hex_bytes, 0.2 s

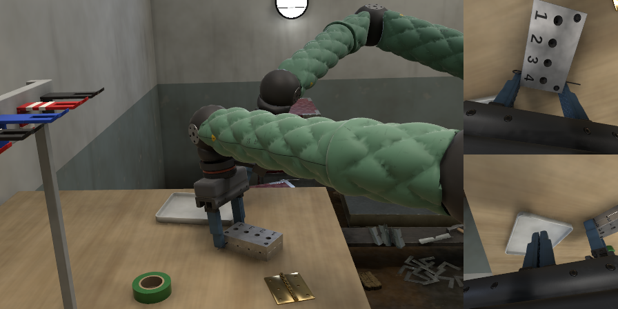R 14 375 987, -41 89 -21, 44 -1 -90, 1. L -18 431 831, 12 99 -8, -57 0 -82, 60. Camera 447, -1 31 95, 100 3 0

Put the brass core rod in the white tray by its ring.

6DF77D9168B282292AFFF7FC8018048008007FF8BD
